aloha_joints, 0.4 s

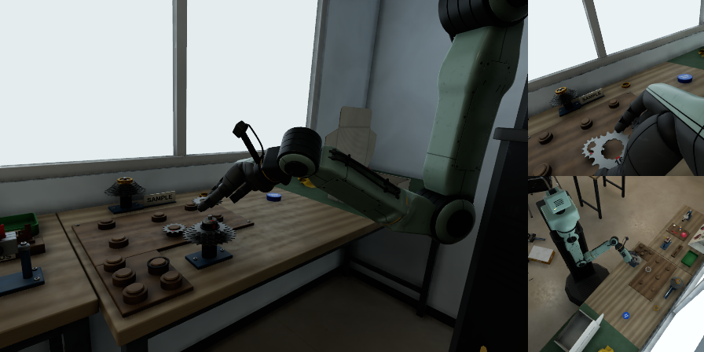R joints -82 -5 122 -48 -83 111, 308 439 122, 29 68 -68, 93 -38 2, 40, tips 21 16 149, 19 97 150, 8 53 80, -13 50 71. Torso joints 642. Base. Camera -327 555 331, 91 -35 -23, -34 -94 6
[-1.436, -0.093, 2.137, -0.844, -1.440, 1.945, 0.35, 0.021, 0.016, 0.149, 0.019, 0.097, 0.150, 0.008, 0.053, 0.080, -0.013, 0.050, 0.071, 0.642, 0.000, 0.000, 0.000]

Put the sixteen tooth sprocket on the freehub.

[-1.558, -0.099, 2.094, -0.919, -1.518, 2.066, 0.22, 0.021, 0.021, 0.149, 0.020, 0.092, 0.150, 0.008, 0.053, 0.080, -0.013, 0.049, 0.072, 0.642, 0.000, 0.000, 0.000]
